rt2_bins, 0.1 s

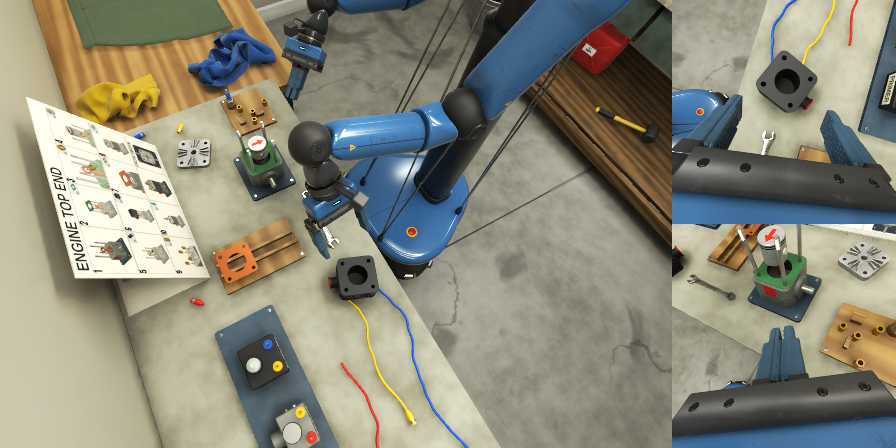R 451 -148 130, 62 44 -64, 58 -81 0, 4. L 531 264 154, -7 51 -86, 99 13 0, 94. Base. Camera 698 484 853, -22 -33 -92, -88 48 3

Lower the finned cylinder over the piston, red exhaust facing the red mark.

0 128 128 128 128 128 127 237 128 134 121 121 126 156 0 128 128 128
